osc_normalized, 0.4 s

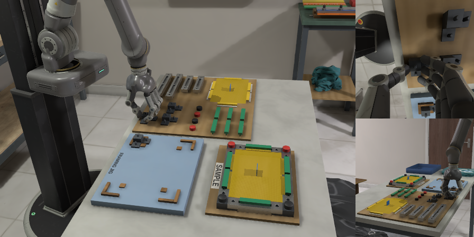R 381 63 40, 2 1 -100, 99 16 2, 26, tips 0 -23 175, 30 22 178, 0 26 178, -30 19 177. Camera 1164 -1023 782, -43 75 -50, 88 48 -5

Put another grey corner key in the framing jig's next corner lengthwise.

[-0.003, 0.000, 0.012, 0.000, 0.000, 0.000, 0.86, 0.000, 0.000, 0.000, 0.000, 0.000, 0.000, 0.000, -0.007, -0.003, 0.000, -0.006, 0.000]
